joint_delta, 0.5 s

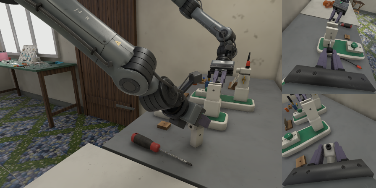R joints 27 43 -72 75 -17 17 -149, 453 -148 887, 33 75 -57, 92 -40 0, 37. L joints 45 38 -81 64 -41 32 -163, 470 132 936, -2 -82 -57, -100 2 0, 18. Torso joints 641. Base. Camera 530 -627 1127, -48 82 -32, 87 50 -2

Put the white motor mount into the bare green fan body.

R447549546657565351576491 L500500500500500500500490 B500500500
